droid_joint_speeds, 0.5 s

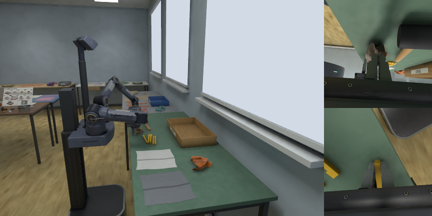R joints 10 93 64 107 -98 85 35, 346 59 17, 1 1 -100, -90 43 0, 11. L joints 64 46 25 85 4 71 -133, 386 384 77, 2 -75 -66, 100 3 0, 2. Torso joints 597. Base. Camera 312 -1622 688, 17 95 -25, 99 -17 0

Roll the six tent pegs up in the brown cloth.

[0.01, -0.02, 0.00, 0.03, 0.02, 0.02, 0.03, 1.00, 0.00, 0.02, -0.01, -0.10, -0.01, 0.08, 0.00, 1.00, 0.000, 0.000, 0.000, 0.000]
